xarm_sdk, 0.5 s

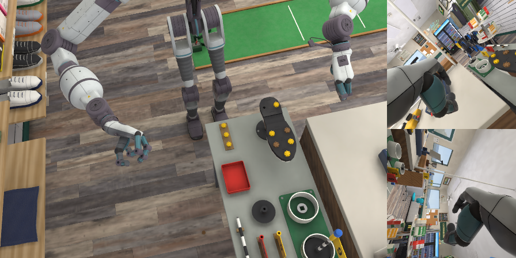R 729 -403 1158, 98 -14 -16, 20 87 44, 20, tips 24 30 133, 25 86 135, 9 54 93. L 623 414 1055, 37 10 -92, -91 23 -34, 13, tips 24 -35 133, 26 -82 135, 9 -54 93. Base. Camera 1260 -233 2255, -48 5 -88, 25 97 -8
right.set_servo_cartesian([728.8, -402.8, 1157.6, 110.2, 61.9, 100.0])
right.set_gripper_position(144)
right.move_thumb(24.2, 29.7, 132.9)
right.move_index(25.4, 86.1, 134.8)
right.move_middle(8.7, 54.4, 93.2)
left.set_servo_cartesian([622.8, 413.7, 1055.1, -159.7, 10.5, -100.5])
left.set_gripper_position(92)
left.move_thumb(23.9, -34.8, 133.5)
left.move_index(25.7, -81.8, 135.2)
left.move_middle(8.8, -54.4, 92.5)
base.move(0.0, 0.0, 0.0)

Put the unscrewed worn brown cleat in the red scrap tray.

right.set_servo_cartesian([757.7, -403.4, 1038.3, 127.6, 28.1, 98.0])
right.set_gripper_position(146)
right.move_thumb(24.0, 29.1, 132.5)
right.move_index(25.3, 85.9, 134.9)
right.move_middle(8.2, 54.4, 93.2)
left.set_servo_cartesian([622.9, 413.6, 1055.8, -159.6, 10.5, -100.5])
left.set_gripper_position(95)
left.move_thumb(23.9, -34.8, 133.2)
left.move_index(25.7, -81.2, 135.1)
left.move_middle(8.8, -54.4, 92.6)
